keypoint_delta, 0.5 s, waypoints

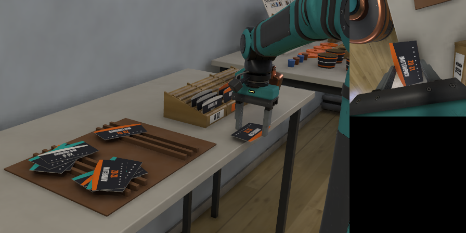R 215 413 1055, 0 100 0, -83 0 56, 65. Camera 430, 1 34 94, 100 -2 0

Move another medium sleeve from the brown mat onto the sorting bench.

R503508503513500490488500507
